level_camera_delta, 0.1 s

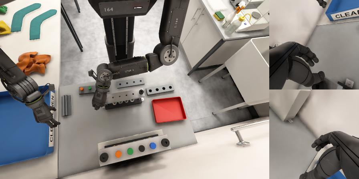R -346 636 91, 0 100 0, 37 0 -93, 62, tips 13 2 105, 20 77 106, 6 77 106, -8 34 55, -18 33 50. L -142 653 175, 0 100 0, 35 0 94, 24, tips 17 -25 103, 20 -62 105, 5 -62 105, -8 -33 55, -18 -33 50. Base. Camera 829, 7 93 36, 100 -8 0

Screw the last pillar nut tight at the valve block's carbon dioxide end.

R501500500500500500501t500499500i500500500m500500500r500500500l500500500 L505501511500500500510t500511501i500500500m500500500r500500500l500500500 B500500500
